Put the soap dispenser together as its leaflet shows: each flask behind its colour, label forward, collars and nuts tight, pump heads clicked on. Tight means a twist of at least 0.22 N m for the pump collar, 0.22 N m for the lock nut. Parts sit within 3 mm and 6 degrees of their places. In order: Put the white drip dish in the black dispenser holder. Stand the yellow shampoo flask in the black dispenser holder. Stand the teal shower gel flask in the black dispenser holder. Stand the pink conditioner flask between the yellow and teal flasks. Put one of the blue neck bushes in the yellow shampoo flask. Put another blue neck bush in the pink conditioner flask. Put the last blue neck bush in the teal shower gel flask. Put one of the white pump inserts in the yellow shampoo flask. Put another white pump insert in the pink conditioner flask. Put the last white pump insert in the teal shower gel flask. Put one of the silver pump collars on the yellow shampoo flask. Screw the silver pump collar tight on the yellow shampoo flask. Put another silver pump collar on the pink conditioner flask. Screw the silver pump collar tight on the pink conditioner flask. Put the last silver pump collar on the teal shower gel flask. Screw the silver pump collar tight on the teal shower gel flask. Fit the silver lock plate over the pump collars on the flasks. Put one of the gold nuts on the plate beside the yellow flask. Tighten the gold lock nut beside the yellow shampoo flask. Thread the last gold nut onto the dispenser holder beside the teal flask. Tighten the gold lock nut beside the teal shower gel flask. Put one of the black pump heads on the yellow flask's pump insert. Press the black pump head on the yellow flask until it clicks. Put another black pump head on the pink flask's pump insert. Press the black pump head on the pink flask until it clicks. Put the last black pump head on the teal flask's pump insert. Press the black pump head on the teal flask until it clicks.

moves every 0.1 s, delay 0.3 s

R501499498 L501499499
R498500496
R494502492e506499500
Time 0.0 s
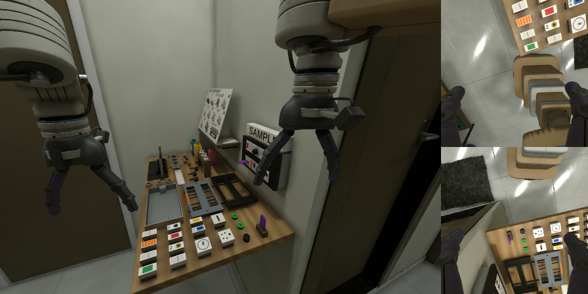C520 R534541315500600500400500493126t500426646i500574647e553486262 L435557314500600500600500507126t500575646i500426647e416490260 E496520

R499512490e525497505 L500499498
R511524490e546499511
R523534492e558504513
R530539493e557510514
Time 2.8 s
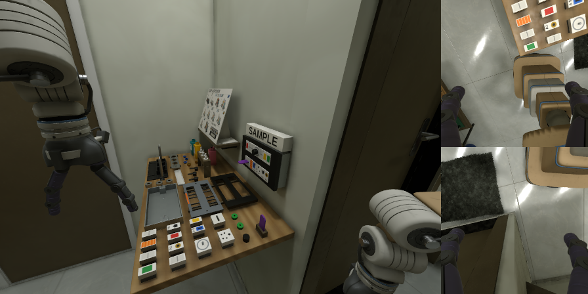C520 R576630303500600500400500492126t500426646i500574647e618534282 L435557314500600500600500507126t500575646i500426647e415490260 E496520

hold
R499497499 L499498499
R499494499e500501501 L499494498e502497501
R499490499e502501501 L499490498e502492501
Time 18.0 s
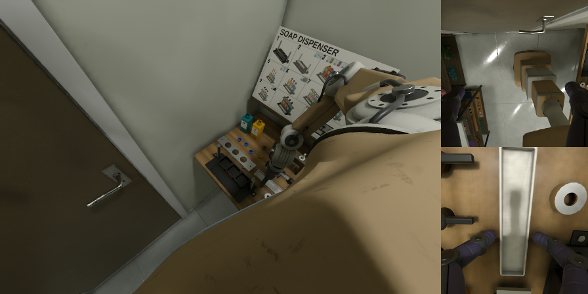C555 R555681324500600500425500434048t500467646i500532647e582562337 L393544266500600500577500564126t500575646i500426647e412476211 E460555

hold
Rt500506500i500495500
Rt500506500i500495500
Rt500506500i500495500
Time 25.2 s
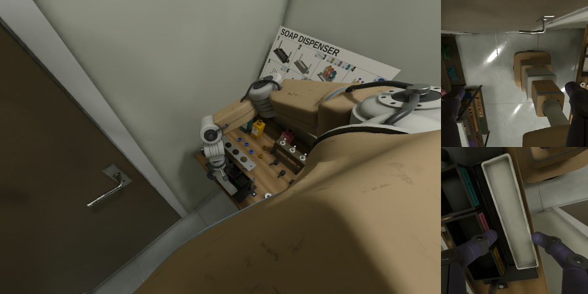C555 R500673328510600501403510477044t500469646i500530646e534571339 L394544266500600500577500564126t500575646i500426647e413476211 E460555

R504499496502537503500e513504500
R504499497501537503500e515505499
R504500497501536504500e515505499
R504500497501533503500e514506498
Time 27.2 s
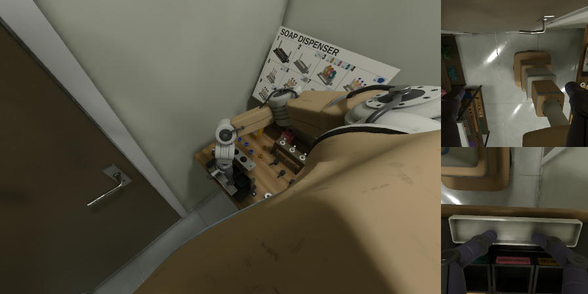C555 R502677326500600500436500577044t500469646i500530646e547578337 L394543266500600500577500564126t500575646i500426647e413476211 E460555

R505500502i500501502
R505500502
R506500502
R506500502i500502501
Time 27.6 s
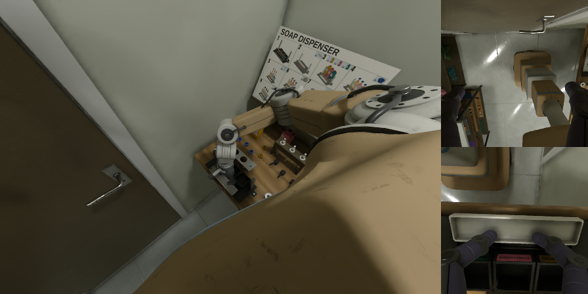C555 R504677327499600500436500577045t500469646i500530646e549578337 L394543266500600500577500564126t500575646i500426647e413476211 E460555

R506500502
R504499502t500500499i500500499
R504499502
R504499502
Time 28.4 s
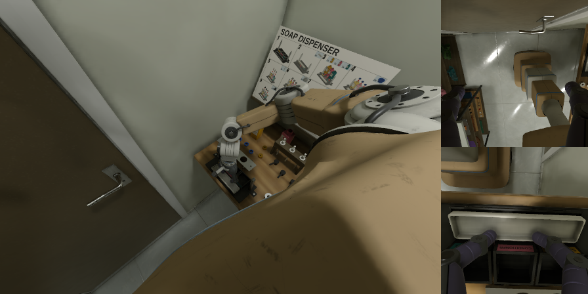C555 R507677329500600500436500577046t500469646i500531647e552577338 L394543266500600500577500564126t500575646i500426647e413476211 E460555

Rt500501501
hold
R501498499
R500490498
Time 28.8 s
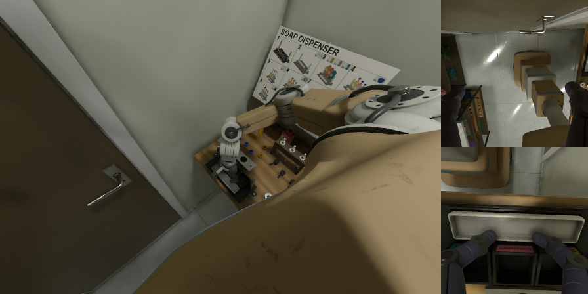C555 R507677329500600500436500577046t500468646i500530646e552577338 L394543266500600500577500564126t500575646i500426647e413476211 E460555

R500480499
R504475506501498499500
R510474514502497499500t500500499
R517472525502496498500
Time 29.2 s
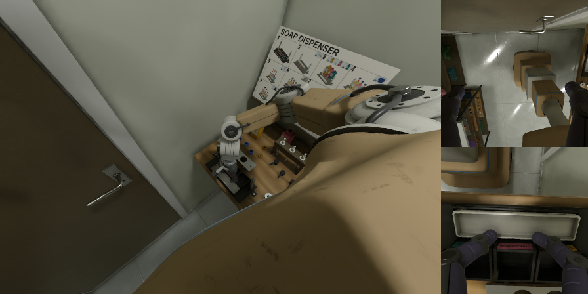C555 R507673329500600500436500577045t500469647i500531647e552575339 L394543266500600500577500564126t500575646i500426647e413476211 E460555

R523471535503494498500
R526473539503494497500
R526475540503494497500
R527476541503494497500
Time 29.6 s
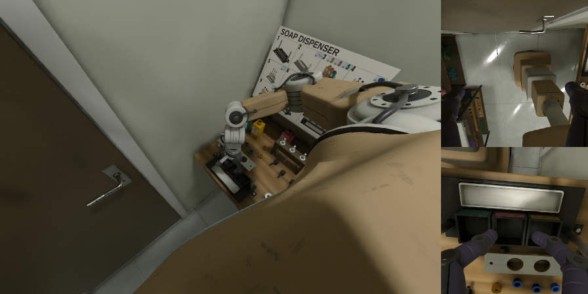C555 R512663338501600503432499573045t500469646i500531647e557570342 L394543266500600500577500564126t500575646i500426647e413476211 E460555

R528477541504494497500
R527478541504494497500e512480503
R527479542503494497500
R528481542503494497500
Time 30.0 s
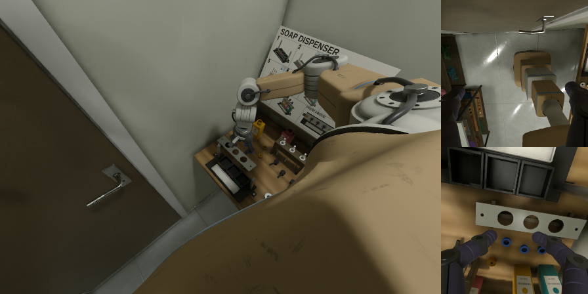C555 R525652358505600508425498566045t500469646i500531647e568558344 L394543266500600500577500564126t500575646i500426647e413476211 E460555

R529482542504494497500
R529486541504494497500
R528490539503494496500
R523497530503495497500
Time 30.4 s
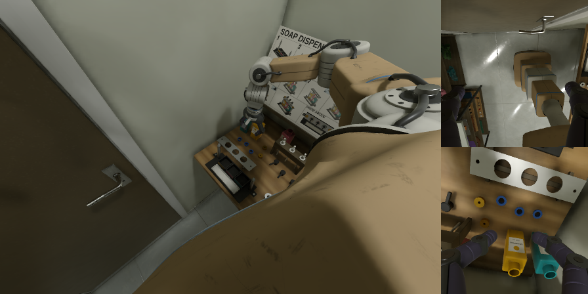C555 R536645375507599512420499559045t500469646i500531647e573552344 L394543266500600500577500564126t500575646i500426647e413476211 E460555

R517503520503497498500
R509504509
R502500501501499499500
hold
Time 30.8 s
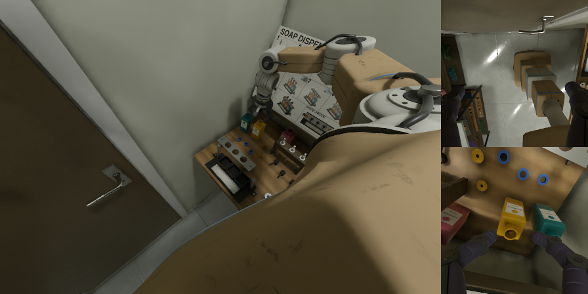C555 R547642391510598517415500553045t500469646i500531647e574550344 L394543266500600500577500564126t500575646i500426647e413476210 E460555

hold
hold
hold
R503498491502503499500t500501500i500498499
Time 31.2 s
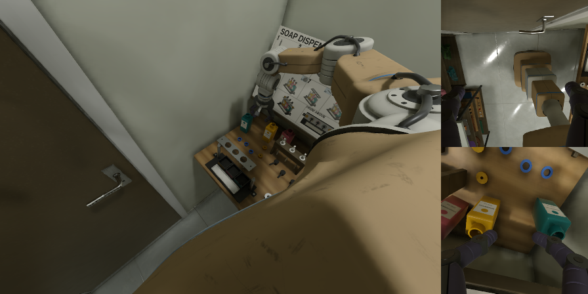C555 R549643392511598517414500552045t500469646i500531647e573551344 L393543266500600500577500564126t500575646i500426647e413476210 E460555

R506498483503506498500t500506499i500490498
R505497479506507495500t500502500i500496499
R503496479508507491500t500508499i500488498
R502495481509506490500t500502500i500498500
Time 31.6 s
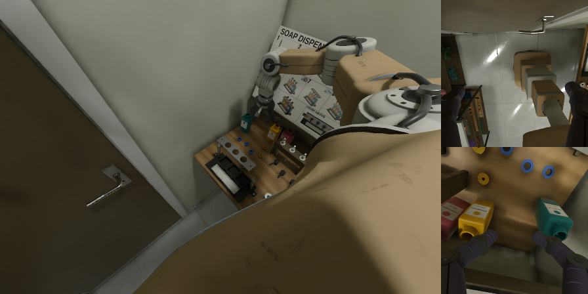C555 R550643390513597519416500554044t500470646i500530646e574551344 L394543266500600500577500564126t500575646i500426647e413476210 E460555

R503497485509506490500t500508498i500489497e486501505
R508500489510506490500t500498501i500505502e483499506
R512502494510506491500t500497501e482502505
R515504496511506490500e479507504
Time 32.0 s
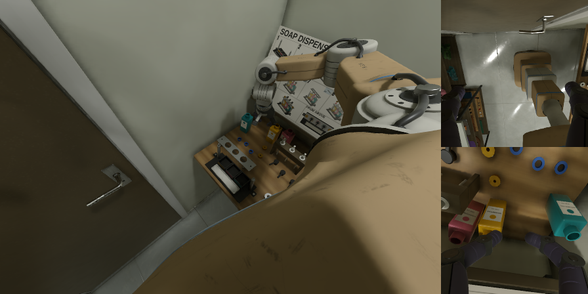C555 R552642382528591530423503564028t500476645i500521645e574551344 L393543266500600500577500564126t500575646i500426647e413476211 E460555

R516505498512506490500e476508504
R516505500512506490500e473510503
R515505500512506490500e472512502
R512504499510505492500e476512500
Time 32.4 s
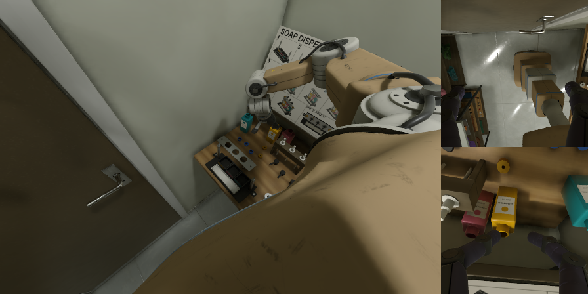C555 R557644381542582539428503570035t500474646i500525647e569552345 L394543266500600500577500564126t500575646i500426647e413476211 E460555

R509502499508503494500e482510499
R505500499
hold
hold
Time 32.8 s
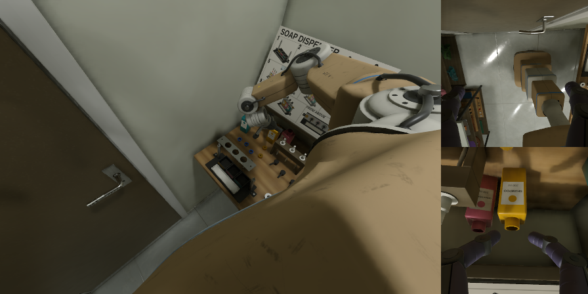C555 R564647382555569548434500575036t500474646i500526647e559557346 L394544266500600500577500564126t500575646i500426647e413476210 E460555

hold
R505504502
R510509506500501499500
R511510507
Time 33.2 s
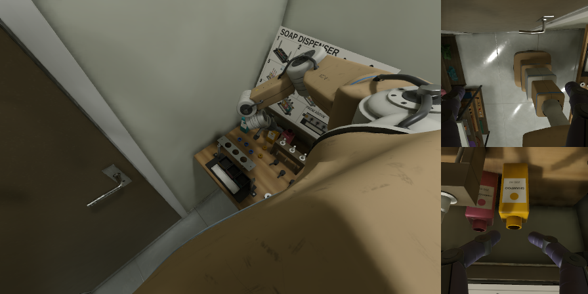C555 R565647382556567549435500576036t500474646i500526647e557558346 L394544266500600500577500564126t500575646i500426647e413476210 E460555

R509509506
R508507505
R507505503
R504502501
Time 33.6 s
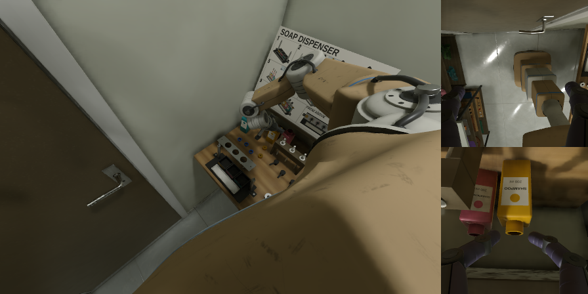C555 R568651385557566548436500576036t500474646i500526647e557560345 L394544266500600500577500564126t500575646i500426647e413476210 E460555

hold
hold
hold
hold
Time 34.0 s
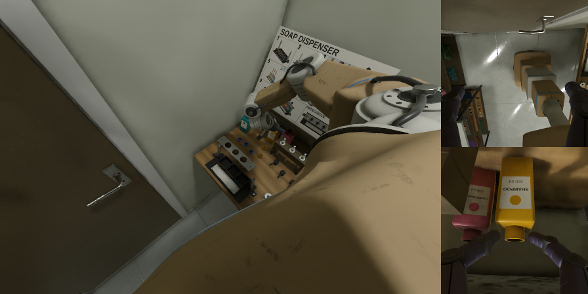C555 R571654387557566548435500576036t500474646i500526647e558561345 L394544266500600500577500564126t500575646i500426647e413476210 E460555

hold
R499498498
R499498497
hold
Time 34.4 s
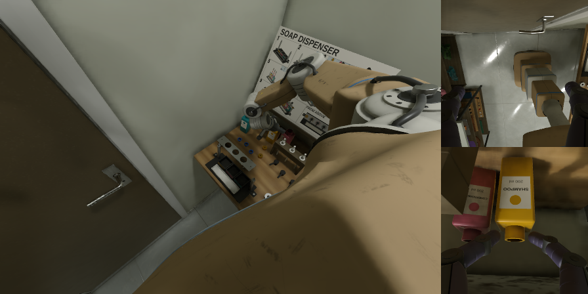C555 R571654387557567548435500576036t500474646i500526647e558561345 L394544266500600500577500564126t500575646i500426647e413476210 E460555

hold
hold
Rt500504500i500495500
hold
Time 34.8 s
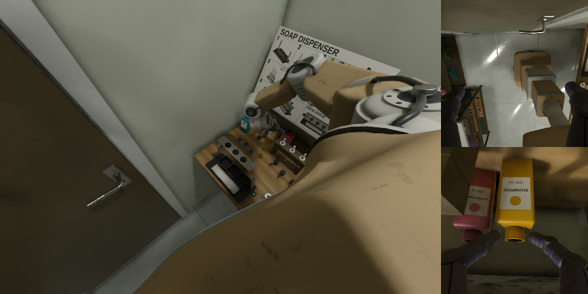C555 R570654387557567548435500576036t500474646i500526647e558561345 L394544266500600500577500564126t500575646i500426647e413476210 E460555

Rt500504500i500495500
Rt500504500i500495500
Rt500504500i500495500
Rt500504500i500494500
